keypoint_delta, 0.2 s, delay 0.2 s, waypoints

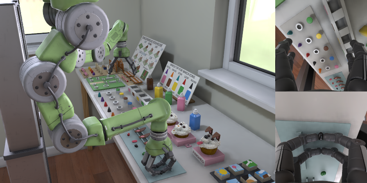R 63 641 800, 0 100 0, -91 0 -42, 8, tips 18 -12 130, 18 12 130, -18 7 130, -18 -7 130. L -99 472 1494, 0 100 0, 99 0 -16, 126, tips 18 74 147, 18 -74 147, -18 -74 147, -18 74 147. Base. Camera 639, -1 37 93, 100 2 0

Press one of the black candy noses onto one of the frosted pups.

R500480505496499498504499502t500501500i500497499m500499500r500500500 L500500499499501500499500503 B501501500
